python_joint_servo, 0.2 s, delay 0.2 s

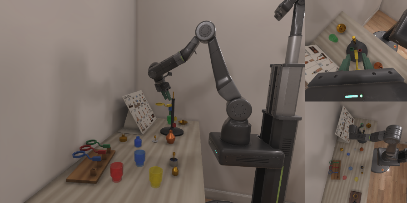R joints 16 33 86 -23 81 -45, 432 -259 258, -39 -29 -87, -60 80 0, 36. Torso joints 438. Base. Camera 435 942 450, 8 -98 -18, -100 -9 2
arm.servo_j([0.280, 0.570, 1.500, -0.402, 1.411, -0.786])
arm.gripper.move(0.036)
torso.move(0.438)
base.move(0.000, 0.000, 0.000)

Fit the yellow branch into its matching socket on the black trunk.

arm.servo_j([0.197, 0.713, 1.480, -0.628, 1.638, -0.646])
